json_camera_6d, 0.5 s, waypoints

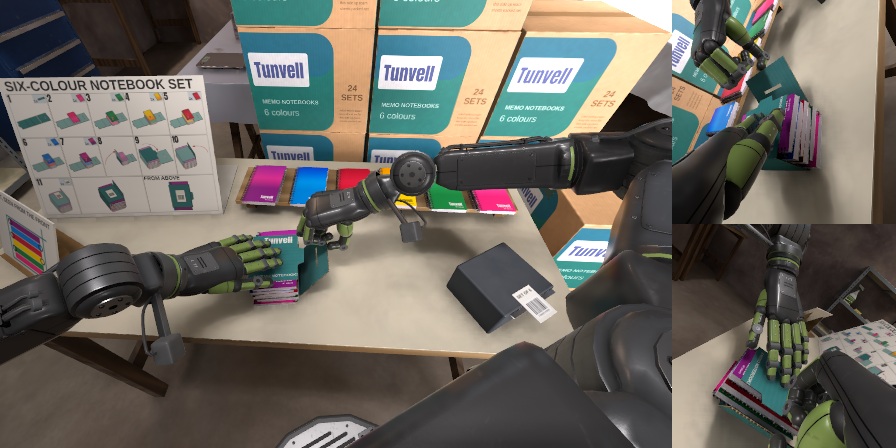R -40 43 547, -32 65 69, -94 -15 -30, 5, tips 16 19 107, 20 33 76, 6 44 74, -10 40 66, -22 39 60. L -188 121 524, -11 52 85, -77 49 -40, 29, tips 55 -104 75, 27 -143 98, 4 -153 102, -17 -145 97, -40 -123 85. Base. Camera 1321, 0 -66 -75
{"right": {"position": [-0.040, 0.043, 0.547], "rotation": [0.091, 0.750, -0.655, -0.943, -0.146, -0.298], "gripper": 0.005, "thumb": [0.016, 0.019, 0.107], "index": [0.020, 0.033, 0.076], "middle": [0.006, 0.044, 0.074], "ring": [-0.010, 0.040, 0.066], "little": [-0.022, 0.039, 0.060]}, "left": {"position": [-0.188, 0.121, 0.524], "rotation": [0.628, 0.700, -0.342, -0.770, 0.494, -0.403], "gripper": 0.029, "thumb": [0.055, -0.104, 0.075], "index": [0.027, -0.143, 0.098], "middle": [0.004, -0.153, 0.102], "ring": [-0.017, -0.145, 0.097], "little": [-0.040, -0.123, 0.085]}, "base": [0.000, 0.000, 0.000]}

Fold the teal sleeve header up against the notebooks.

{"right": {"position": [-0.078, 0.034, 0.530], "rotation": [0.090, 0.749, -0.656, -0.921, -0.188, -0.341], "gripper": 0.005, "thumb": [0.016, 0.019, 0.106], "index": [0.020, 0.034, 0.076], "middle": [0.006, 0.044, 0.075], "ring": [-0.010, 0.040, 0.066], "little": [-0.021, 0.039, 0.060]}, "left": {"position": [-0.188, 0.121, 0.523], "rotation": [0.623, 0.702, -0.345, -0.772, 0.481, -0.415], "gripper": 0.027, "thumb": [0.055, -0.104, 0.075], "index": [0.028, -0.141, 0.099], "middle": [0.006, -0.151, 0.105], "ring": [-0.017, -0.145, 0.097], "little": [-0.040, -0.123, 0.085]}, "base": [0.000, 0.000, 0.000]}
